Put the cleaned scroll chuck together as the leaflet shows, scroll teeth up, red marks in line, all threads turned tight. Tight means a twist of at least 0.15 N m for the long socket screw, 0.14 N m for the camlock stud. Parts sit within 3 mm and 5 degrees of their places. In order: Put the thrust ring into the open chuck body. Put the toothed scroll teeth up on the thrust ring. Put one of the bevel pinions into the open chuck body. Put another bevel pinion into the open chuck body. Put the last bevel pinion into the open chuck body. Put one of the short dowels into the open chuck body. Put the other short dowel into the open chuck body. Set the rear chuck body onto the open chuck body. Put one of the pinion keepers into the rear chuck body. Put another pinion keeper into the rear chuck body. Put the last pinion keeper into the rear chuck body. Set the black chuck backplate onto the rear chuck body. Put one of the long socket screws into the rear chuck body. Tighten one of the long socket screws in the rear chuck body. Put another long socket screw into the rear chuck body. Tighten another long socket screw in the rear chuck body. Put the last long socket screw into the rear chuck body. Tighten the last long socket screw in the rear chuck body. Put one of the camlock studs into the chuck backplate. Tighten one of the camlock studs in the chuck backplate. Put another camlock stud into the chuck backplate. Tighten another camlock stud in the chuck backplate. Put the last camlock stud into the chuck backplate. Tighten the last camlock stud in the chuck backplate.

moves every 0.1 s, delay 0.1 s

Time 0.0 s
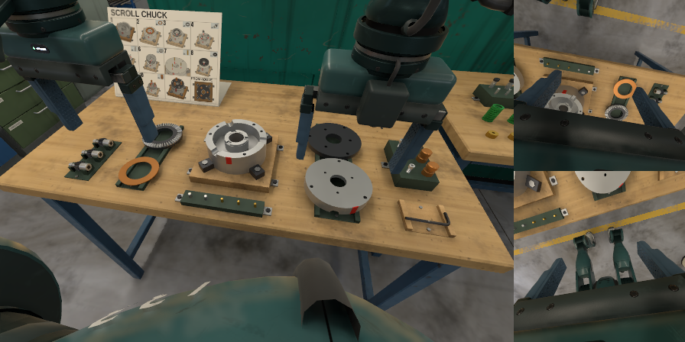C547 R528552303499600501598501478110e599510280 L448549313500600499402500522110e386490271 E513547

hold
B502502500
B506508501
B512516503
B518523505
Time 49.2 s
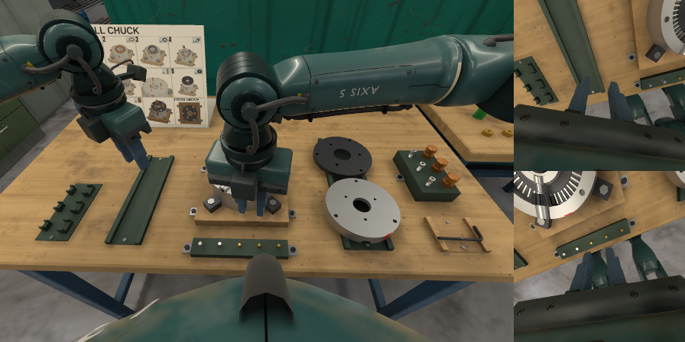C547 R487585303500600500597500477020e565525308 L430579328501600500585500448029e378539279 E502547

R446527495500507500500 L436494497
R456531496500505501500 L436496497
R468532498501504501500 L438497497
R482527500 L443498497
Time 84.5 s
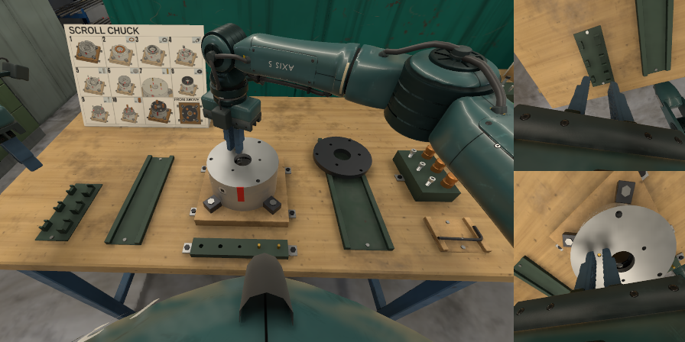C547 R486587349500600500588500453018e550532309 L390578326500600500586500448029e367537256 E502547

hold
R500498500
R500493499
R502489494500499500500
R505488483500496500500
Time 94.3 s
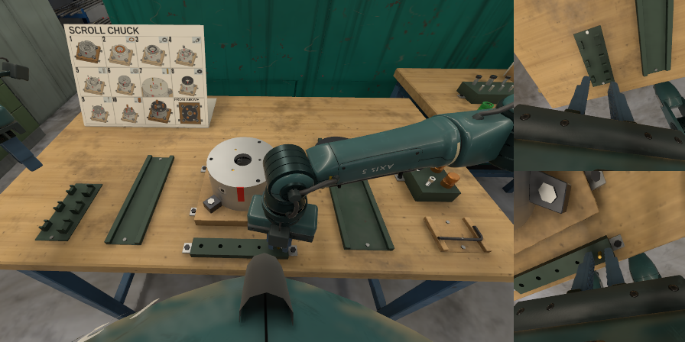C547 R509610301501600500598500478012e583541305 L390578326500600500586500448029e367537256 E502547

hold
hold
R500499500
R500494500
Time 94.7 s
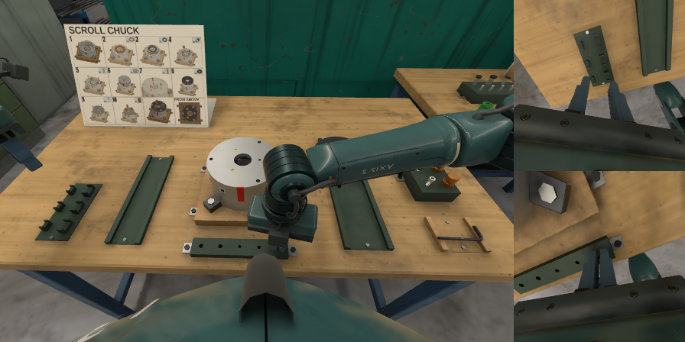C547 R509610301501600500598499478004e583541305 L390578326500600500586500448029e367537256 E502547

R500486500
R500474502
R499464506e501477500 Le500500500
R496455515
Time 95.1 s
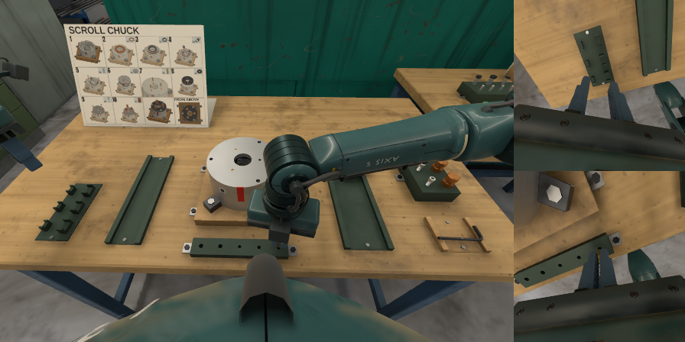C547 R509600302500600500598500478005e584535305 L390578326500600500586500448029e367537256 E502547

R494452525
R492455537
R489463546
R487474552
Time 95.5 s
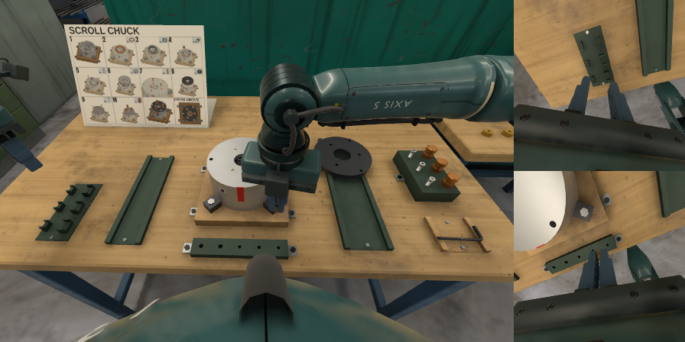C547 R507583314500600500598500478005e580526305 L390578326500600500586500448029e367537256 E502547

R487483555
R489494551
R490503543
R494510528
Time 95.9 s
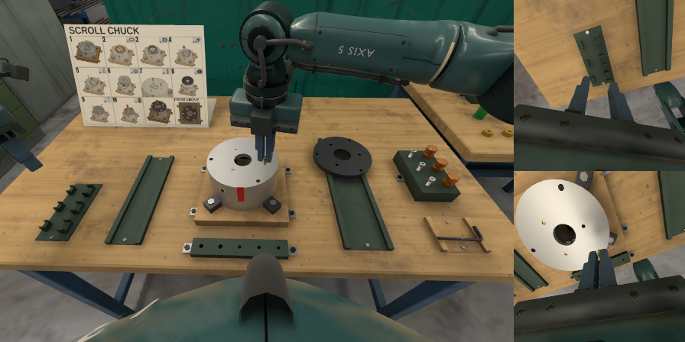C547 R501577335500600499598499478005e570526308 L390578326500600500586500448029e367537256 E502547

R497513514
R499512504
R499509501
R500505500
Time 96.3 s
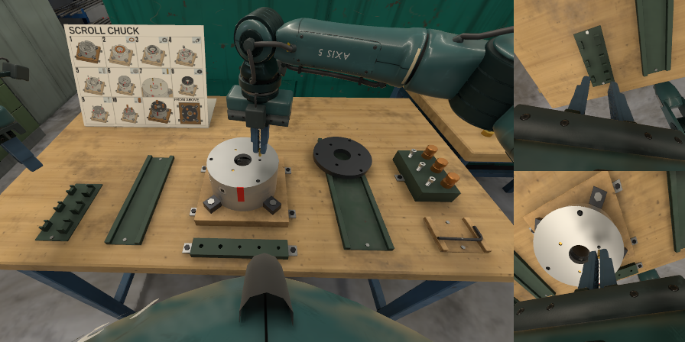C547 R500581341500600500598500478005e567528308 L390578326500600500586500448029e367537256 E502547

hold
hold
hold
R500502500
R500504501
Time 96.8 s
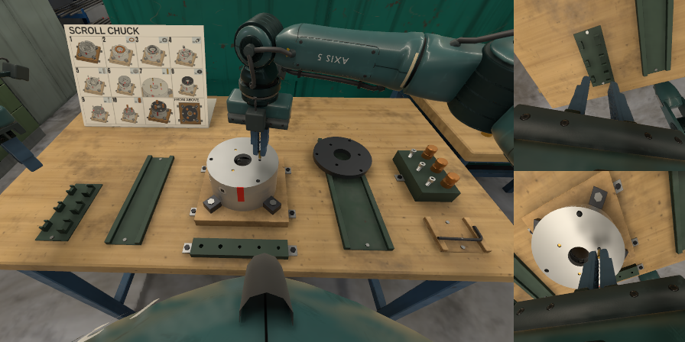C547 R500582341500600500598500478005e568528308 L390578326500600500586500448029e367537256 E502547

R500505501
R500506500
R500506500
R500506500
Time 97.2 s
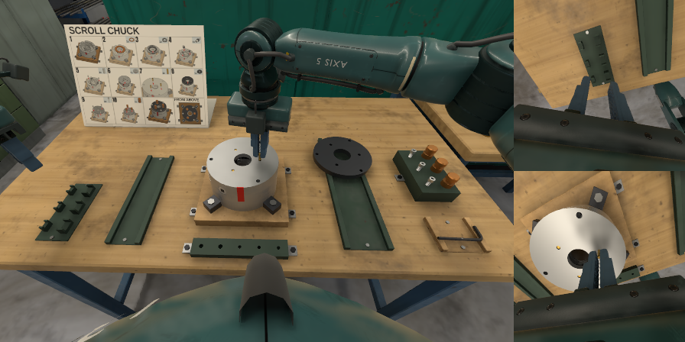C547 R500584341500600500598500478005e568530308 L390578326500600500586500448029e367537256 E502547

R500506500
R500506500
R500505500
R500503500
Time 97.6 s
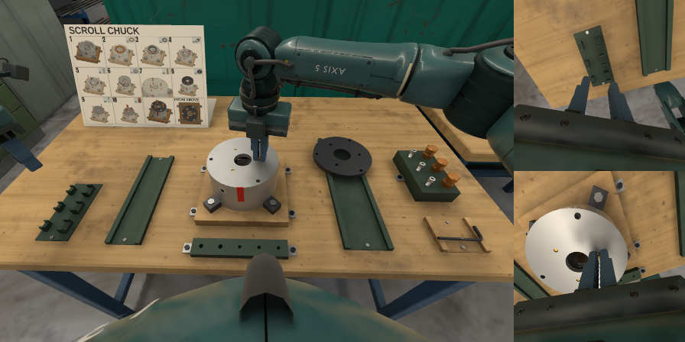C547 R500587341501600500598499478005e568531308 L390578326500600500586500448029e367537256 E502547

R500501500500500501500
hold
hold
R500500500500500500513
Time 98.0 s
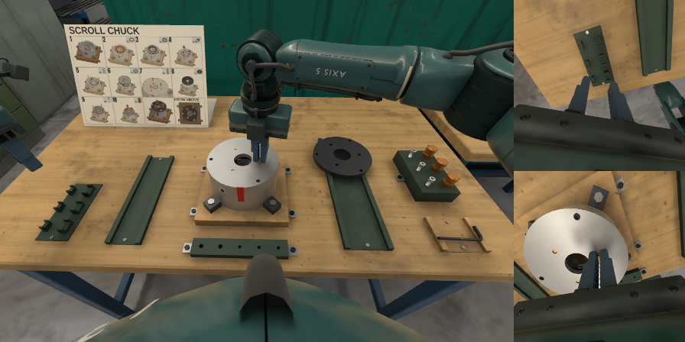C547 R500587341500600500598500478005e568531308 L390578326500600500586500448029e367537256 E502547

hold
hold
hold
hold
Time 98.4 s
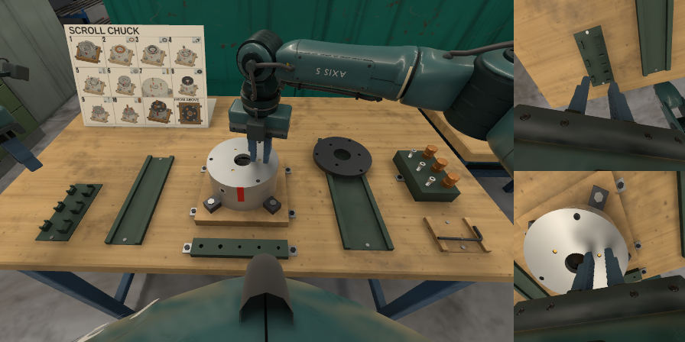C547 R500587341500600500598500478018e568531308 L390578326500600500586500448029e367537256 E502547

R500496500
R501490501
R509488504500502500500
R520489509500504500500
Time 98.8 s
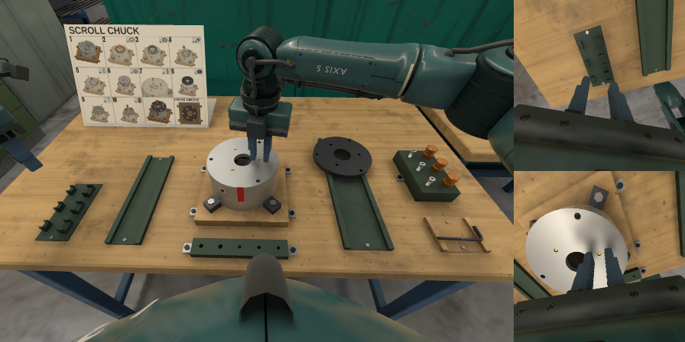C547 R502584342500600500597500477018e569530308 L390578326500600500586500448029e367537256 E502547

R534494516500507500500
R545499521500509500500
R552505524500510499500
R554509525500510499500e527501491
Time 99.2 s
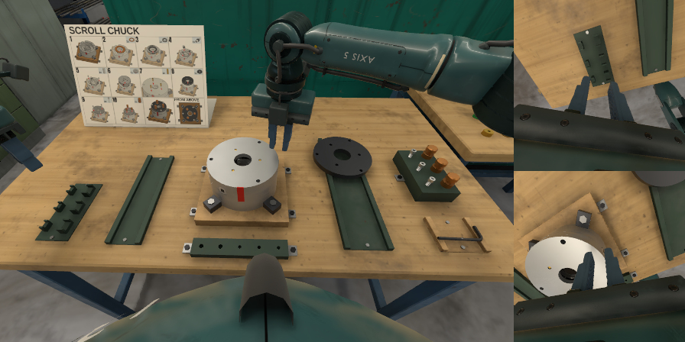C547 R516583348500600500594500467018e580530306 L390578326500600500586500448029e367537256 E502547

R555513526500510500500
R555514526500510500500
R553518525500510500500
R552521524500510500500
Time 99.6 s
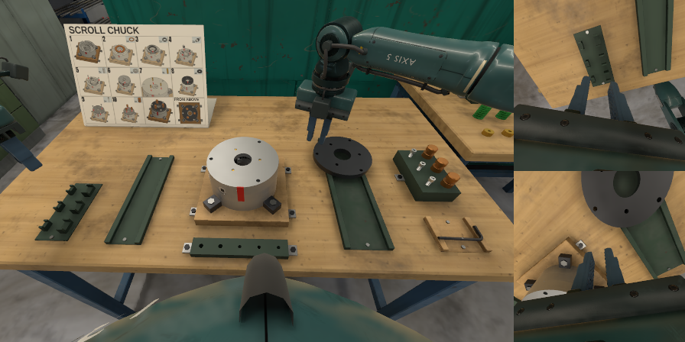C547 R542589361500600500588500452018e589532302 L390578326500600500586500448029e367537256 E502547

R545524521500509500500
R537524517500508499500
R522521510
R510517505501502500500
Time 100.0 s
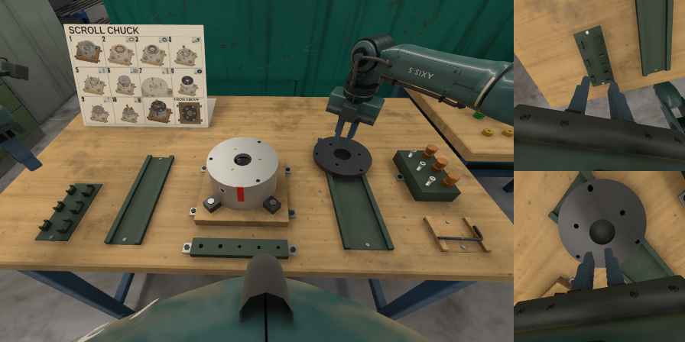C547 R558599368500600499582500443018e591537301 L390578326500600500586500448029e367537256 E502547

R503512502
R501509500
R500506500
hold
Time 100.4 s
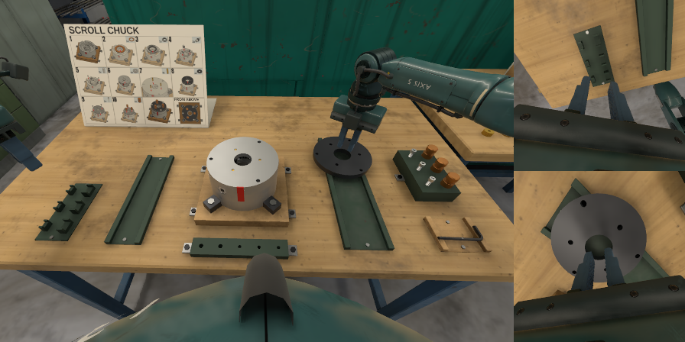C547 R559603368500600500582500442018e591539301 L390578326500600500586500448029e367537256 E502547

hold
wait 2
R499504500500500499496
R499508500
R500514501499500500500
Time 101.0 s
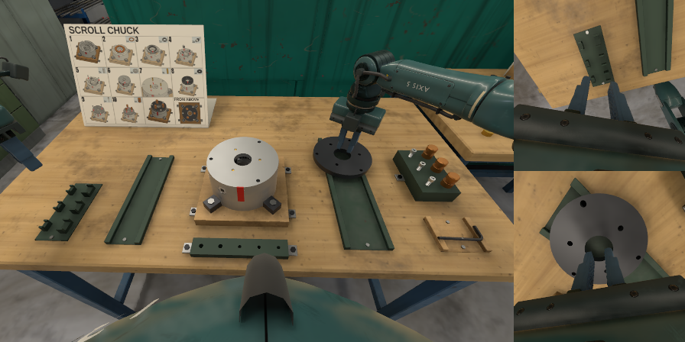C547 R559604368500600500582500442014e591540301 L390578326500600500586500448029e367537256 E502547

R500517501
R500516500
R500510500
R500505500
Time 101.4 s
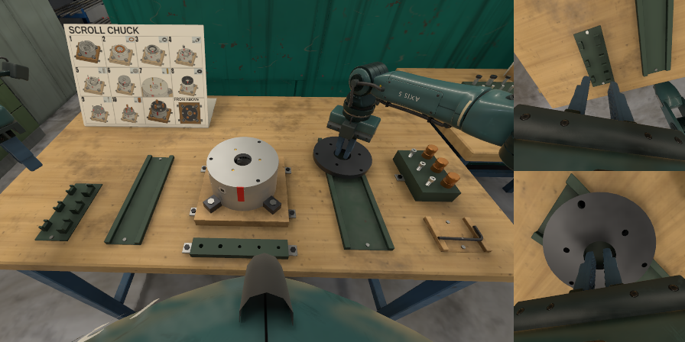C547 R559610369500600500582500442014e589543302 L390578326500600500586500448029e367537256 E502547

hold
hold
hold
R500499500500500500540
R500498500500500500540
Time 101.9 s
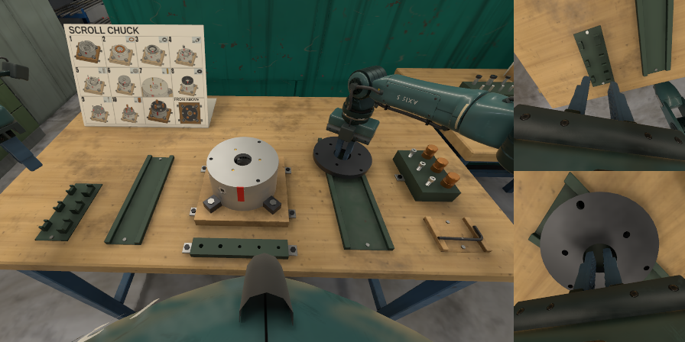C547 R559611369500600500582500442020e589543302 L390578326500600500586500448029e367537256 E502547

R500498500500500500540
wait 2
R499498500
R499493500
R499485500
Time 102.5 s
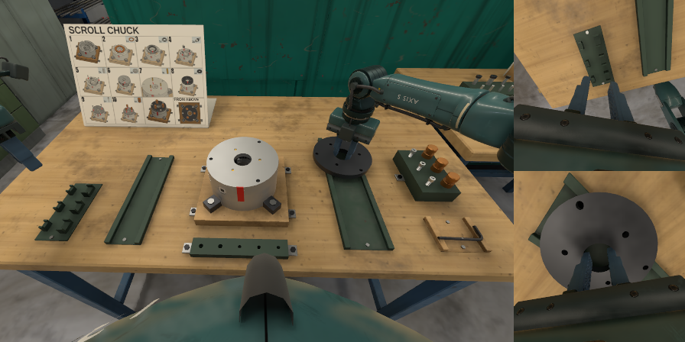C547 R559611368500600499582499442025e590543301 L390578326500600500586500448029e367537256 E502547

R497471500
R493457499
R483450495
R474451490
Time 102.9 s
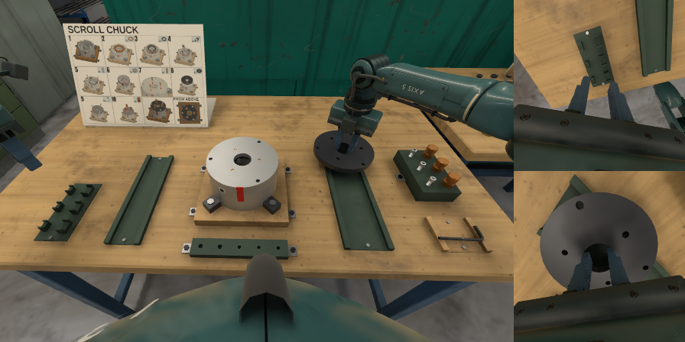C547 R557601368500600499582499442025e590537301 L390578326500600500586500448029e367537255 E502547

R464457486
R458463483
R455470481
R454474481e483484506
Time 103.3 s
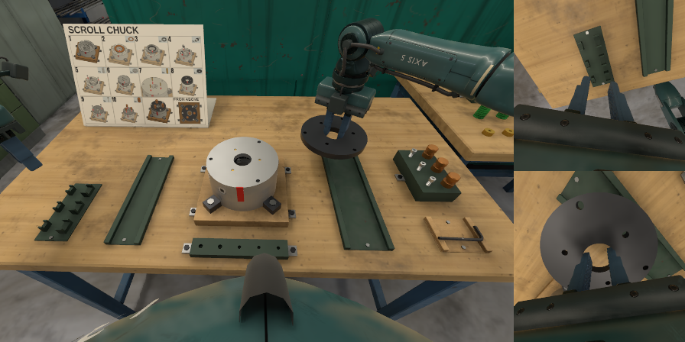C547 R539585361500600499582499442025e587531303 L390578326500600500586500448029e367537255 E502547

R452478481
R452481481
R450485479
R450487479501500500500
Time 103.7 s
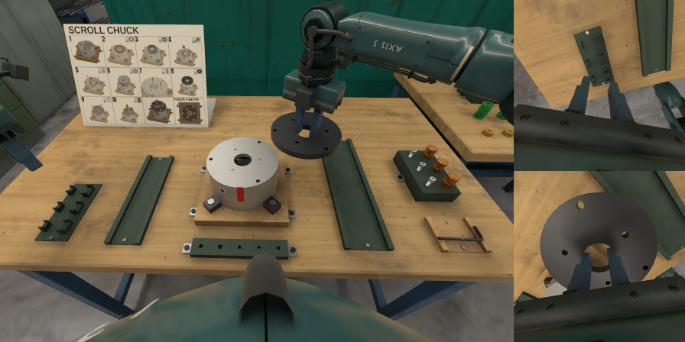C547 R521580353500600499581499442025e577527306 L390578326500600500586500448029e367537255 E502547

R450490479
R452493480
R456497481
R461500483
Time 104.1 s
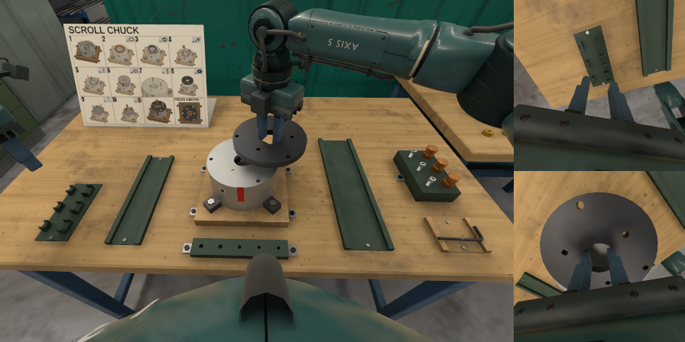C547 R500579345500600500581500442025e564526308 L390578326500600500586500448029e367537255 E502547

R474503489
R486504494
R496504498
R500503499
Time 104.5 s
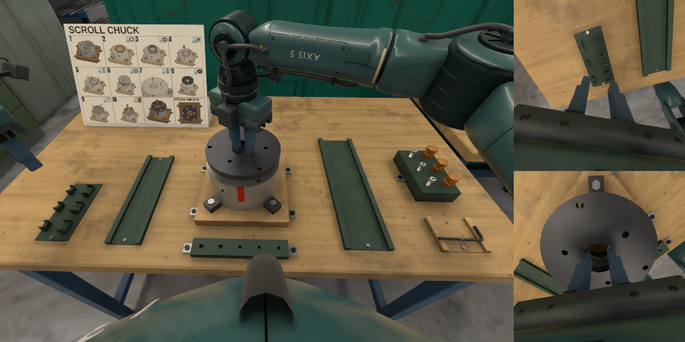C547 R491582341500600500581499442025e558528309 L390578326500600500586500448029e367537255 E502547

hold
R500496499
hold
hold
hold
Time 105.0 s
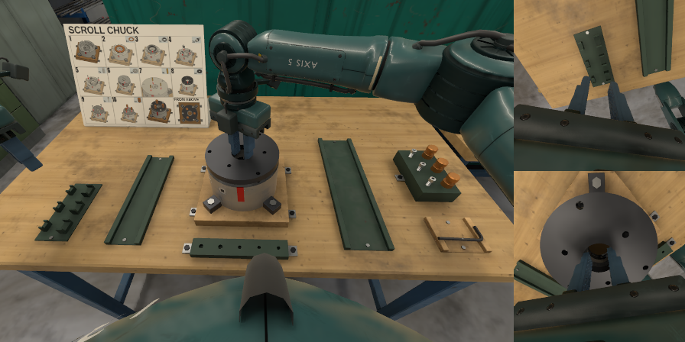C547 R491584341500600500581500442025e558529309 L390578326500600500586500448029e367537255 E502547

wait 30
R500495499
R500497498
R500499498
R500500499
R500499500
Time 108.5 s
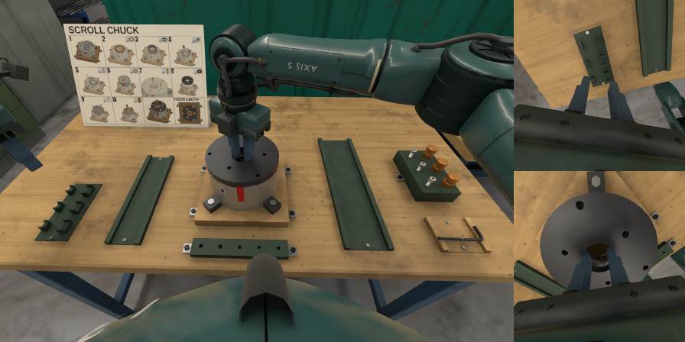C547 R491586341500600500581500442025e559530309 L390578326500600500586500448029e367537255 E502547

R500499500
R500501500
hold
hold
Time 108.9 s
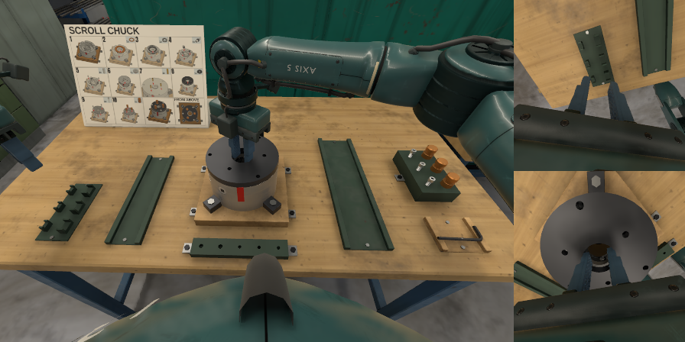C547 R491586341500600500581499442025e558530309 L390578326500600500586500448029e367537256 E502547

hold
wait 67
R500501500500500500490
hold
hold
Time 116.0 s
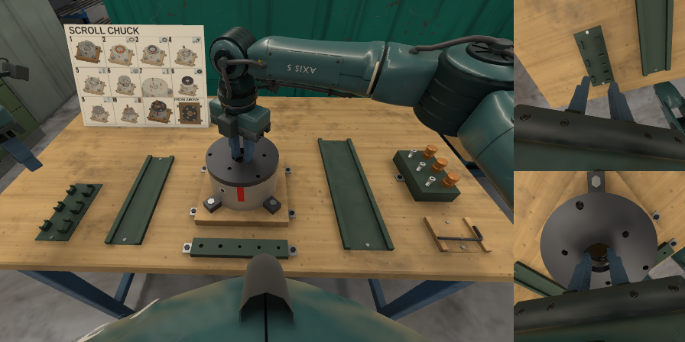C547 R491586341500600500581499442018e558530309 L390578326500600500586500448029e367537256 E502547

hold
R500498500
R500493500
R502487500
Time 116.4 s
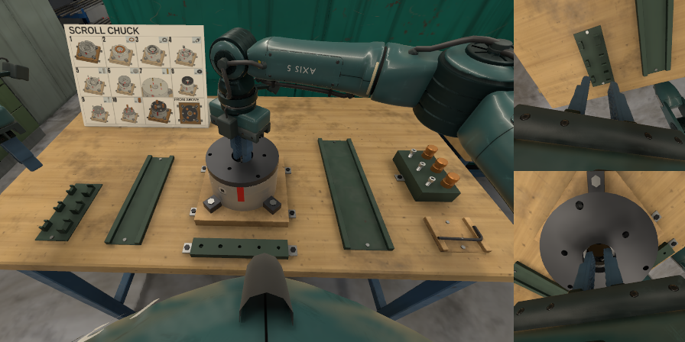C547 R491586341500600500581499442015e558530309 L390578326500600500586500448029e367537256 E502547

R509484500
R520485500
R537490500500501500500
R552494499500502500500
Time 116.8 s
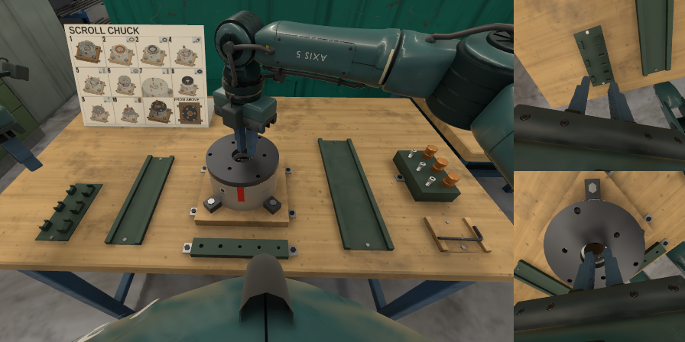C547 R499580341500600500581500442015e567527308 L390578326500600500586500448029e367537256 E502547

R561498499500503500500
R564500498e556499482
R566502498499502500500e554499478
R565503498499502500500
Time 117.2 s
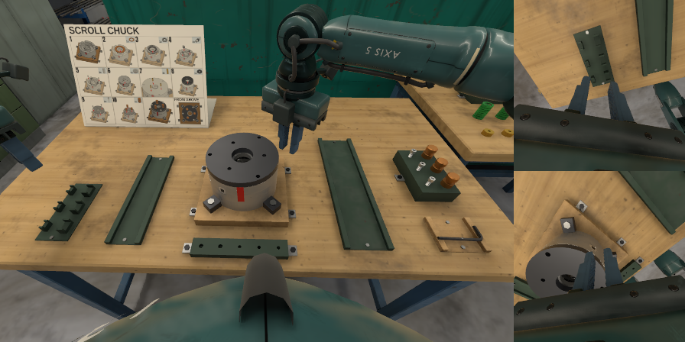C547 R526579340500600500579500439015e590526301 L390578326500600500586500448029e367537256 E502547

R565505499499502500500
R565506499500502499500
R565507499500503499500
R565507498
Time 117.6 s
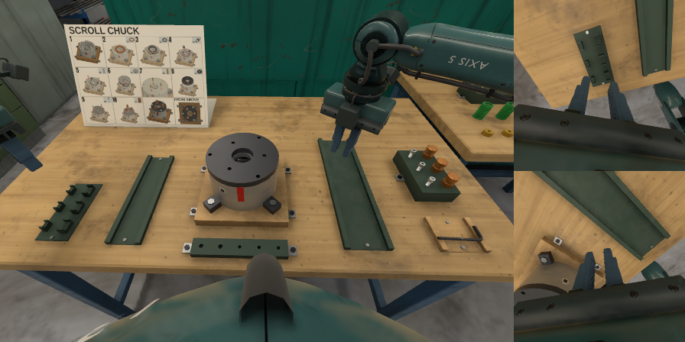C547 R553582340500600500577500436015e609529289 L390578326500600500586500448029e367537256 E502547

R564508498499502500500
R565509498500502500500
R565511499500503499500e523502469
R564512499
